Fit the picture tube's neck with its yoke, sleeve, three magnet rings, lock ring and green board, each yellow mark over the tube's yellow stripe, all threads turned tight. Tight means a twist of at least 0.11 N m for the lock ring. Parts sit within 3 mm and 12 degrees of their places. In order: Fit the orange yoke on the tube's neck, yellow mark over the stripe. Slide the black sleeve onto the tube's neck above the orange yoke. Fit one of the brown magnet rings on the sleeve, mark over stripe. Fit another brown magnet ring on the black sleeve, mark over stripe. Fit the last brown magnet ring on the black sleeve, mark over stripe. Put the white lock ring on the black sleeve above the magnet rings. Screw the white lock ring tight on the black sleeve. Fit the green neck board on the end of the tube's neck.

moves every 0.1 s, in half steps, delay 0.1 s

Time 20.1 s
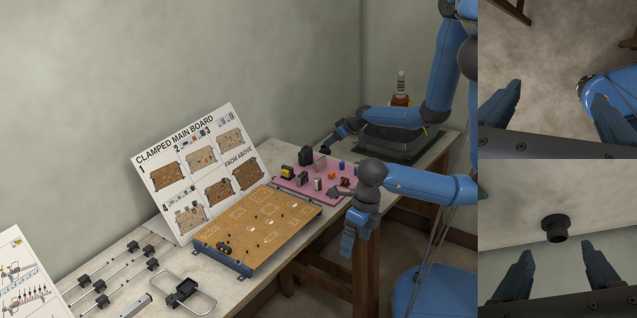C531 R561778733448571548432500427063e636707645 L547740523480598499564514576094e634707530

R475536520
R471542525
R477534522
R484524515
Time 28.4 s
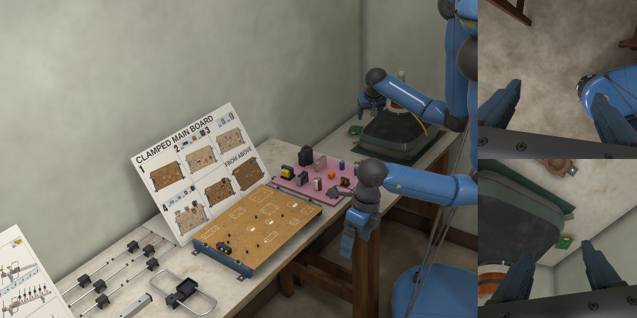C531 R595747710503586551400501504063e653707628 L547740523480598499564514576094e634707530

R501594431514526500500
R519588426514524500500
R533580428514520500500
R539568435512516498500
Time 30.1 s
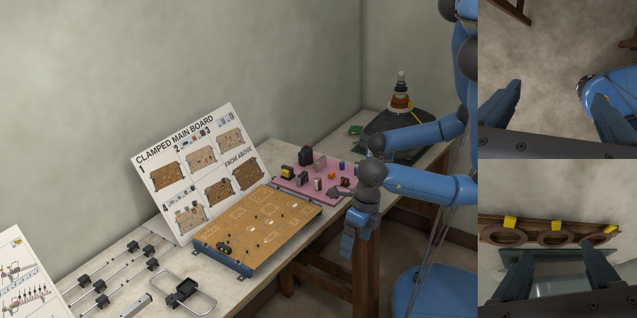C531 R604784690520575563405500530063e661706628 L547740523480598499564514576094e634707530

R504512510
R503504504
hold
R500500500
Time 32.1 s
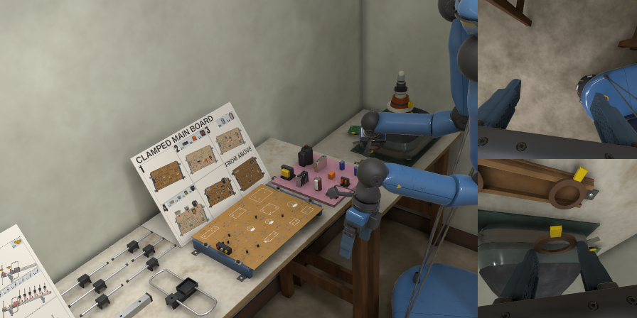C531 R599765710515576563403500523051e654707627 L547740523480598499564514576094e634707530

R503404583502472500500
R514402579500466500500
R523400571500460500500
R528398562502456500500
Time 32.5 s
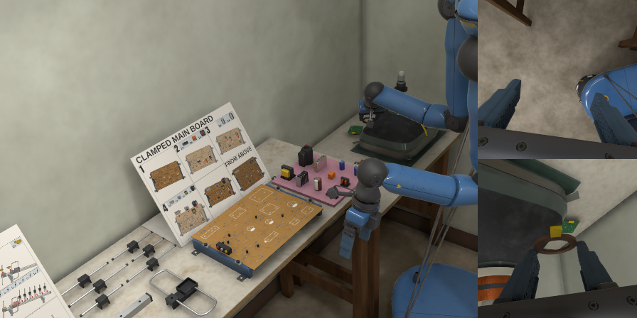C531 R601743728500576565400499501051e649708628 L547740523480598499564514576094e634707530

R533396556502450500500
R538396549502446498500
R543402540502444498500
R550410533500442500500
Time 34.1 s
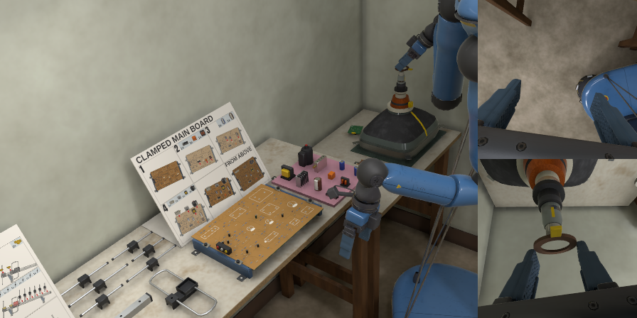C531 R634707744442575530454499411051e651704660 L547740523480598499564514576094e634707530

R500536500
R500550500
R500556500
R500546500
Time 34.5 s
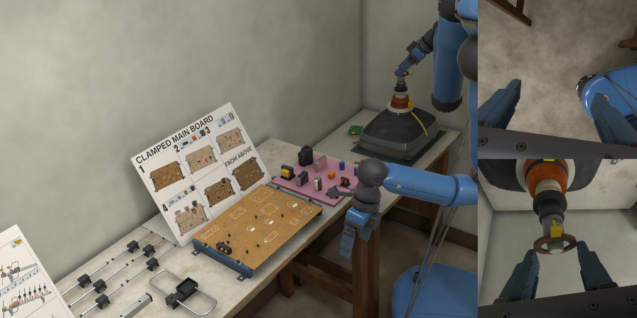C531 R634716744442575530454499411051e650705656 L547740523480598499564514576094e634707530

R500534500
R500530500
R500530500
R500526498
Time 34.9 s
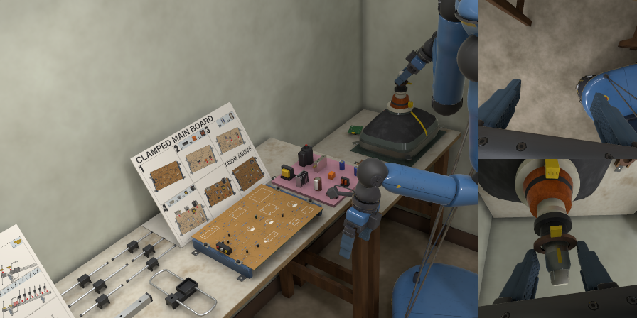C531 R634724745442575530454499411051e649706654 L547740523480598499564514576094e634707530

R500522500
R500514500
hold
hold
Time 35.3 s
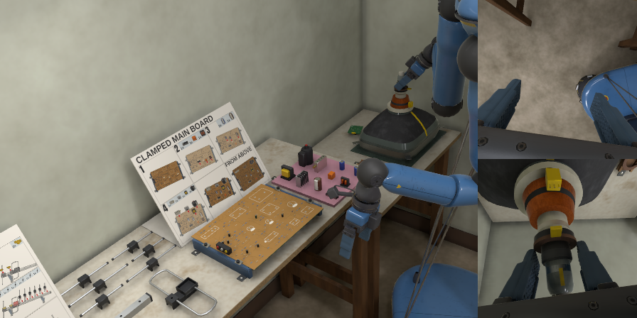C531 R634728744442575530454500411051e649706652 L547740523480598499564514576094e634707530

R500500500500500500512
hold
hold
hold
hold
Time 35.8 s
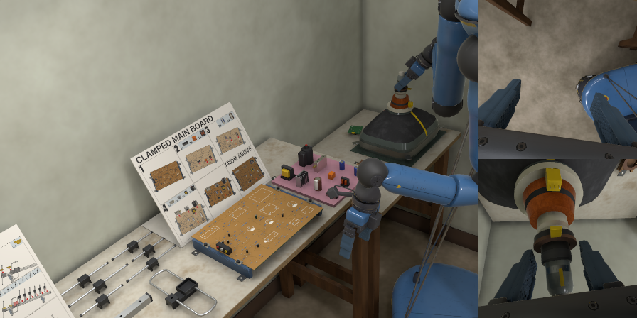C531 R634728744442575530454500411063e649706652 L547740523480598499564514576094e634707530

hold
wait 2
R515484492498502498500
R528466482497508496500
R533458463492526487500
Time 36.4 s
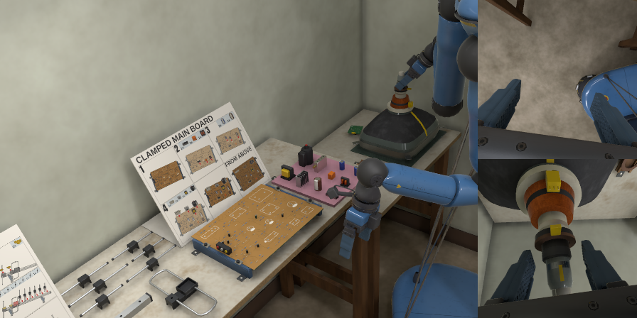C531 R637724743444576531451500413063e649706652 L547740523480598499564514576094e634707530

R530462443485542480500
R510482436482548478500
R487508439483552482500
R460540454482560487500
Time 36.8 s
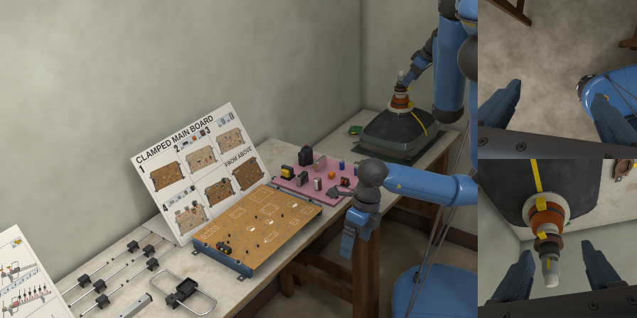C531 R640720731465586537427499431063e646708644 L547740523480598499564514576094e634707530

R442568468482568489500
R432586482487572494500
R429596489493574497500
R429600489502570500500
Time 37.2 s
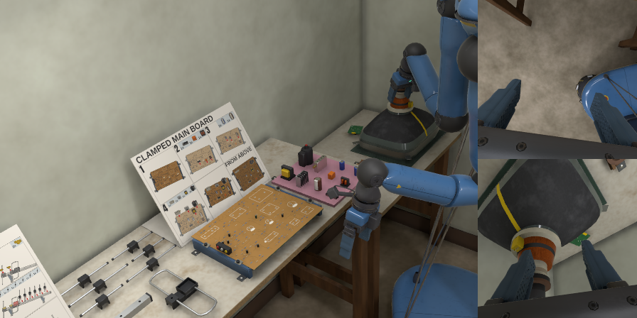C531 R625739725494592538401500484063e646708628 L547740523480598499564514576094e634707530

R430602482508566501500
R438602467512562500500
R446598450516558498500
R460588427517550495500
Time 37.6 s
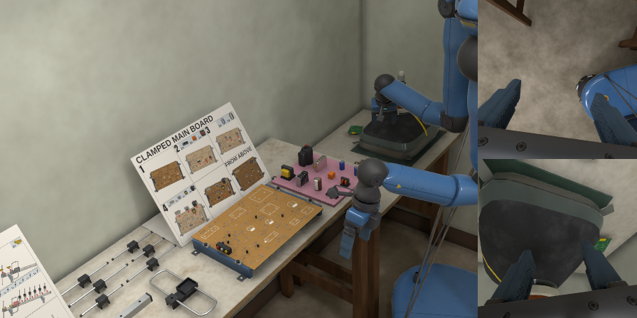C531 R612758719513589543404501526063e648708627 L547740523480598499564514576094e634707530

R474576409519544495500
R491558392517540493500
R506542382515534492500
R518528380513528492500
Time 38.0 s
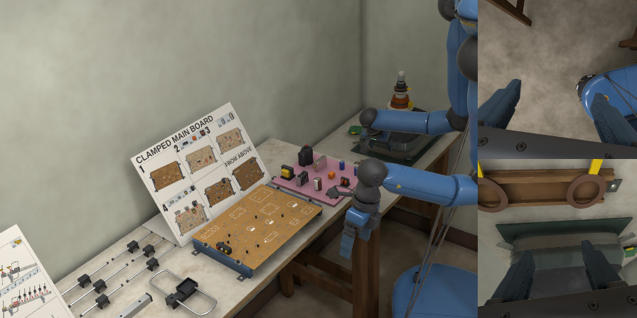C531 R608774695535580549418500558063e655707628 L547740523480598499564514576094e634707530

R523520389509522493500
R521514416505516495500
R516510445502510498500
R510504470
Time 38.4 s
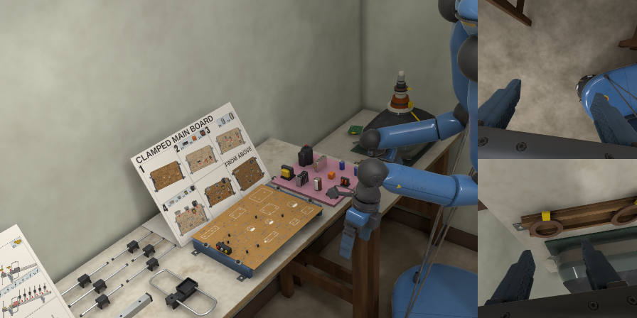C531 R612777677544575550426499567063e660707631 L547740523480598499564514576094e634707530

hold
hold
hold
hold
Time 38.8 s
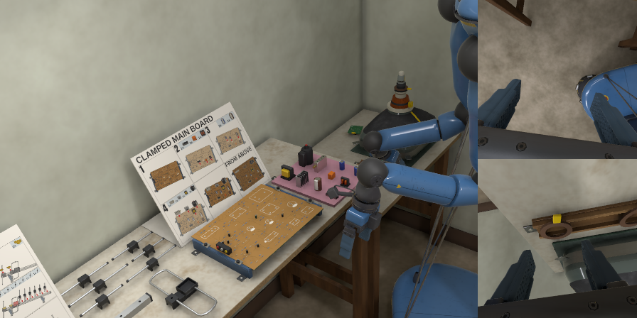C531 R613777675544575548426500568063e660707631 L547740523480598499564514576094e634707530

hold
R498502498
hold
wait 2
R507510509
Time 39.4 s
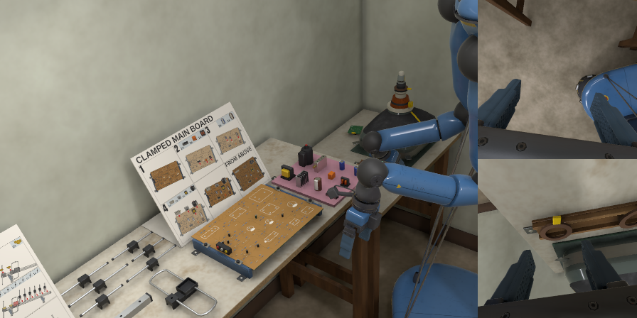C531 R612778675544576548426500568063e660707631 L547740523480598499564514576094e634707530

R515522516
R519532521
R522536523
R519530519
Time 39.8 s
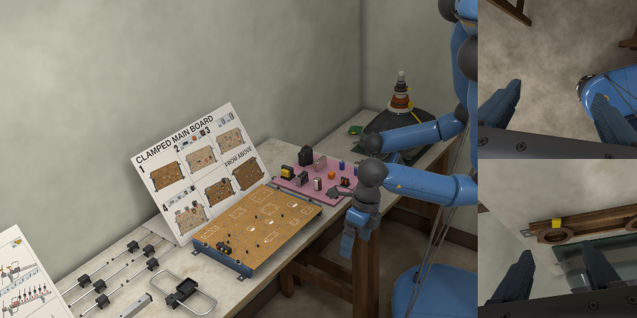C531 R615782678544576548426500568063e660707630 L547740523480598499564514576094e634707530

R512522514
R505512507
R503504504
hold
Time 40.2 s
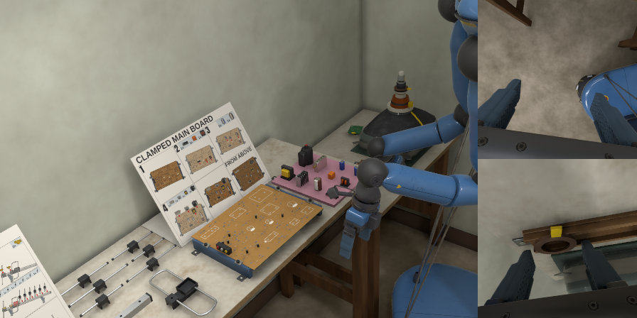C531 R618788681544576548426500568063e659707629 L547740523480598499564514576094e634707530

hold
R500500500500500500482
hold
hold
hold
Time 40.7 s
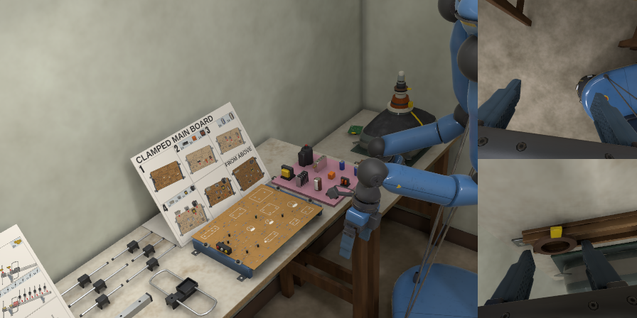C531 R618788681544576548426500568053e659707629 L547740523480598499564514576094e634707530

hold
hold
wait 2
R500486502500500500490
R497468509
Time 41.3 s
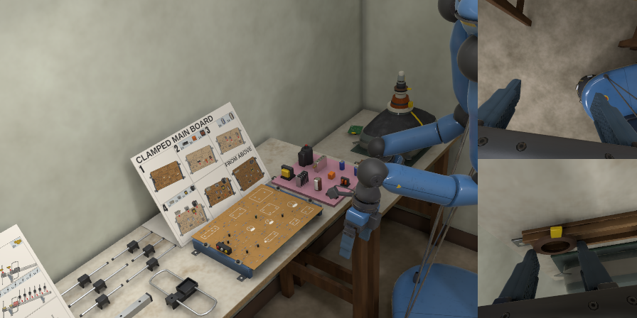C531 R618787682544576548426500568052e659707629 L547740523480598499564514576094e634707530

R492454524
R486440541500498500500
R478424556500494500500
R474412567502490498500
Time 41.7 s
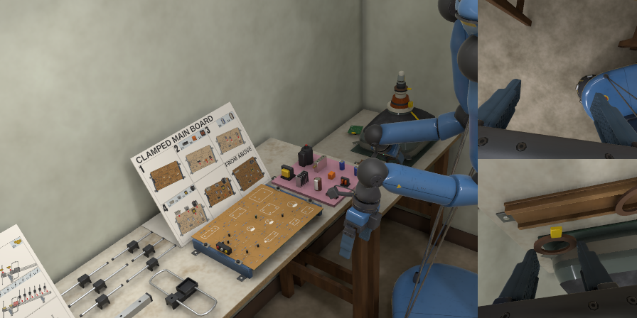C531 R615773690543576549425500566051e659707627 L547740523480598499564514576094e634707530

R471406571502482498500
R469402572500476500500
R471402571502470500500
R473400571502462500500
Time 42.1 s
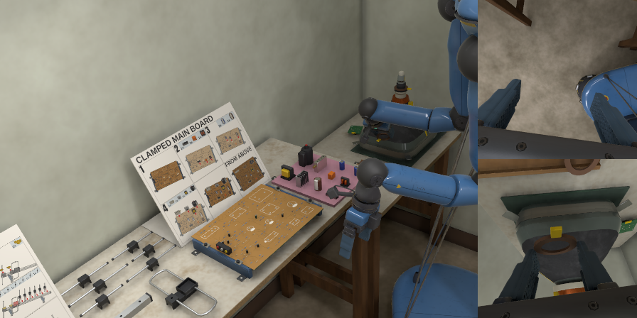C531 R609755704535576554416500555051e655707627 L547740523480598499564514576094e634707530

R476398570502456500500
R484400569500452500500
R494404568500446500500
R504410564502444500500
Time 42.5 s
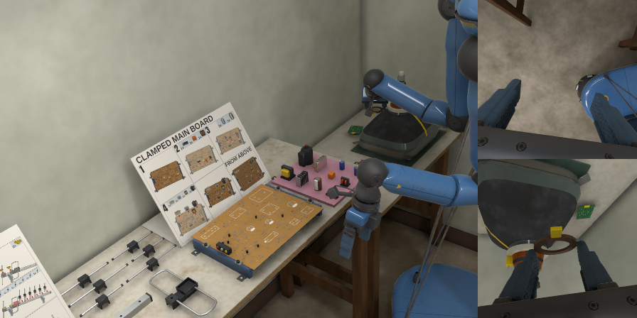C531 R605730721511576564402500518051e651708628 L547740523480598499564514576094e634707530

R517420558502444500500
R527430555502444498500
R534440551502444498500
R540450546500444500500
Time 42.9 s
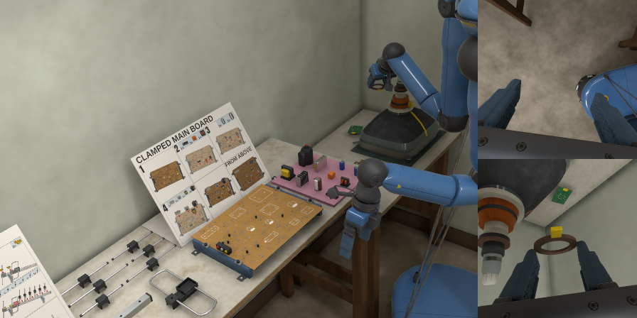C531 R611714734484576563403500475051e646708631 L547740523480598499564514576094e634707530

R545460542500444500500
R548468537500444500500
R554476532500444498500
R557484526500444498500
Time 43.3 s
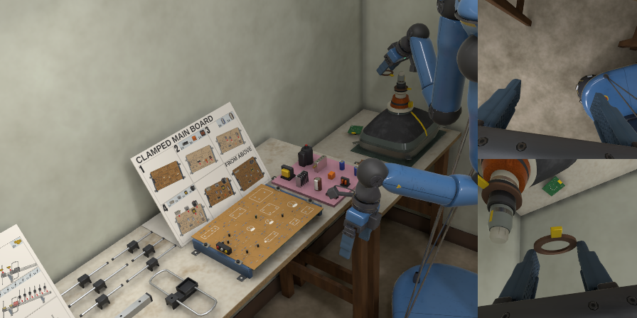C531 R621707742459576551422500437051e644707646 L547740523480598499564514576094e634707530

R555496518500448500500
R550504510500454500500
R537504504500464500500
R524504500500474500500
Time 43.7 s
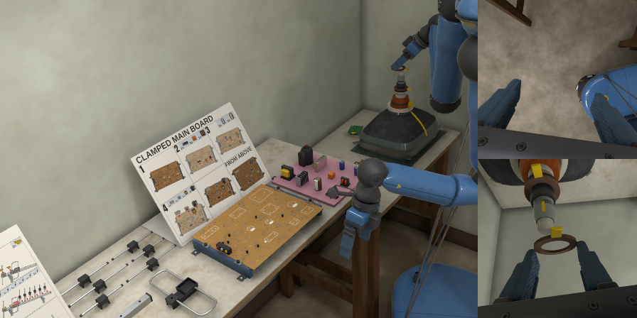C531 R632707745445576535446500416051e649705657 L547740523480598499564514576094e634707530

R512504498
hold
R500500500500500500500
hold
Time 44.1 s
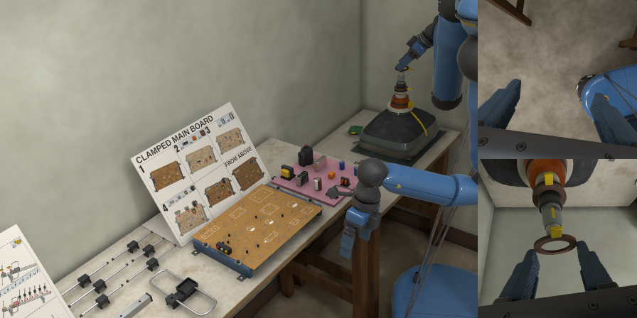C531 R634707744442576530454500411051e651704661 L547740523480598499564514576094e634707530

R500502500
R500516500
R498534500
R498548500
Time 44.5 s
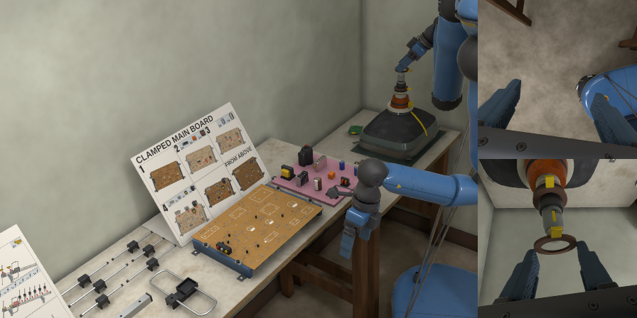C531 R634710745442575530454500411051e651704660 L547740523480598499564514576094e634707530

R500554500
R502546500
R502534498
R500528498
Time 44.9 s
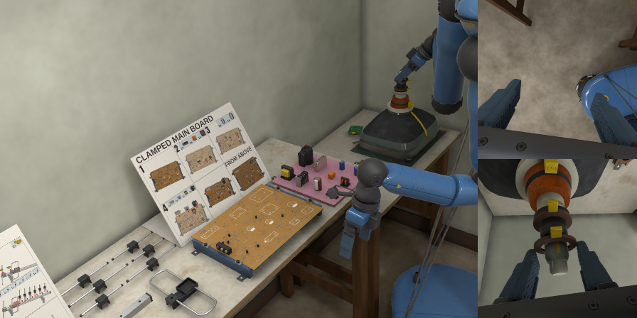C531 R634720744442575530454500411051e650705655 L547740523480598499564514576094e634707530

R500526500
R500524500
R500522500
R500512500
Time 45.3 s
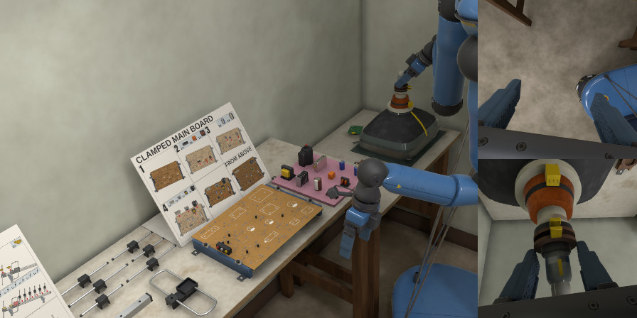C531 R634727744442575530454500411051e649706653 L547740523480598499564514576094e634707530

hold
hold
R500500500500500500512
hold
hold
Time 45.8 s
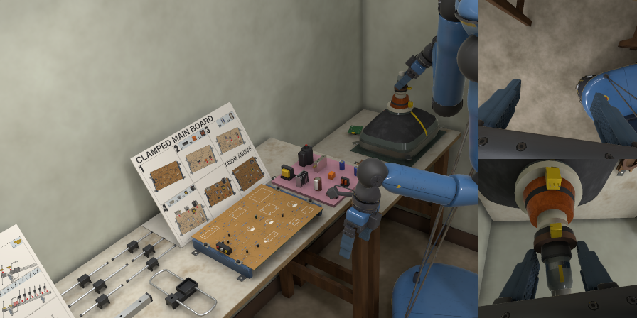C531 R634727744442575530454500411051e649706653 L547740523480598499564514576094e634707530

hold
hold
hold
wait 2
R513484494500502498500
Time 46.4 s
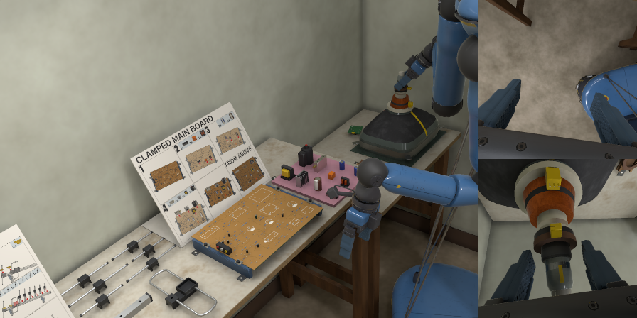C531 R634727744442576530454500411063e649706653 L547740523480598499564514576094e634707530

R526464484500506498500
R530446473497522494500
R524436462493538491500
R491438455490550489500
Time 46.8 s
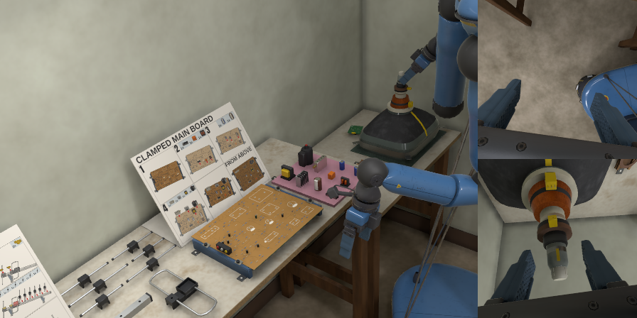C531 R639716739451579537440500420063e648707649 L547740523480598499564514576094e634707530

R454448454490556489500
R427470457491560493500
R415490461493560497500
R413516461496560499500
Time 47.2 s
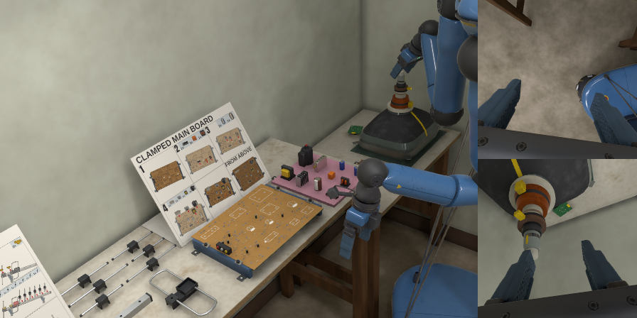C531 R625709729475584548411500454063e644708637 L547740523480598499564514576094e634707530

R419542460498560498500
R427562457500558500500
R432578452502556502500
R437592449504554501500
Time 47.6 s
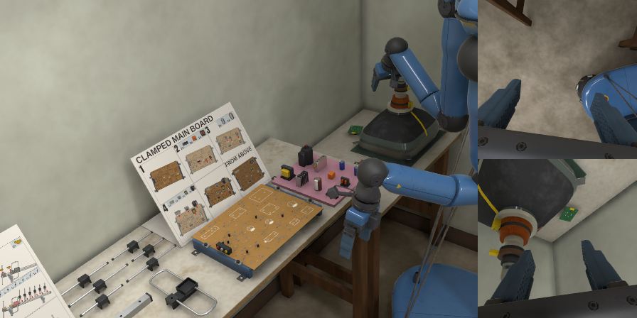C531 R609722720500584554400501498063e648708628 L547740523480598499564514576094e634707530

R446598450506552501500
R452600451508548501500
R456602452508544501500
R460606452508540499500
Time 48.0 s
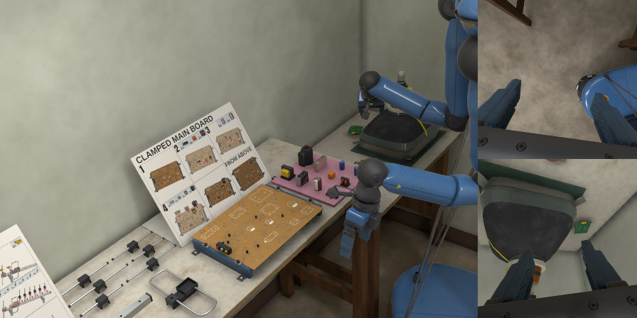C531 R598744709521580556406500534063e650708630 L547740523480598499564514576094e634707530

R462608453508536497500
R467606459506530497500
R474604464506526499500
R482588472504520499500
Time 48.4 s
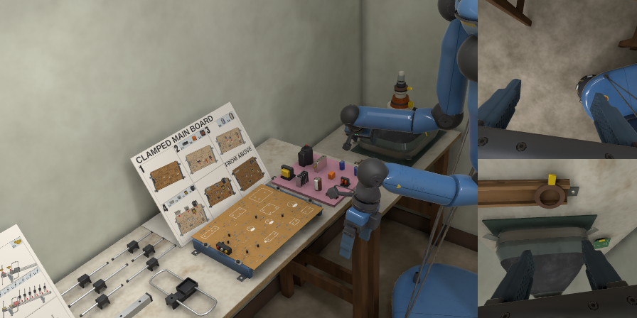C531 R591765701535577554416501554063e643708635 L547740523480598499564514576094e634707530

R489564483502512500500
R496538490500506500500
R499516496
hold
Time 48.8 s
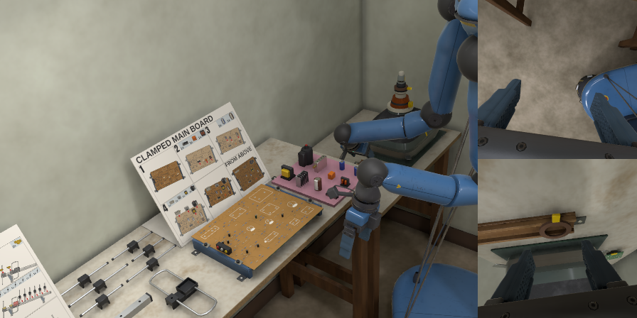C531 R589778697540575553420500561063e635708638 L547740523480598499564514576094e634707530

hold
R507510507
R513522516
R518532524500502500500
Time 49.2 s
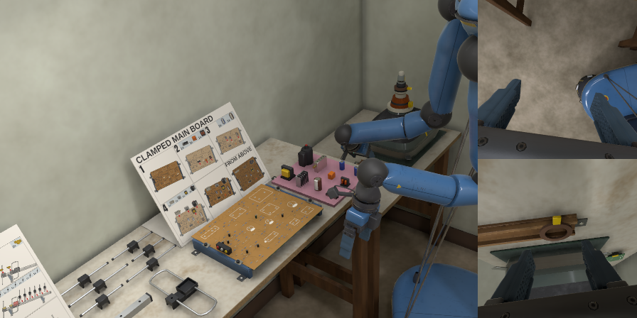C531 R590779698540575552420500560063e635708638 L547740523480598499564514576094e634707530

R518536526
R516530522
R510520515
R507512507
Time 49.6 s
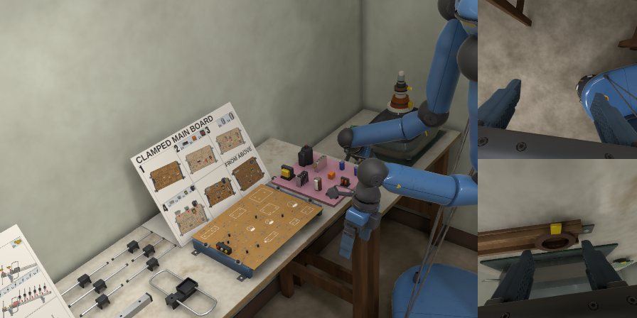C531 R593786703540575552421500561063e634707640 L547740523480598499564514576094e634707530

R503504504
R500500502
hold
R502502500500500500482
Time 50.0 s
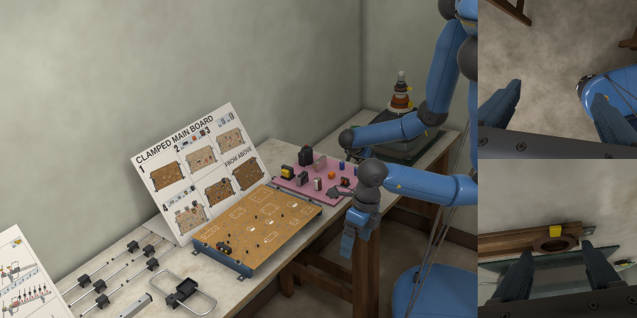C531 R594787704540575552421500561063e633707640 L547740523480598499564514576094e634707530

hold
hold
hold
hold
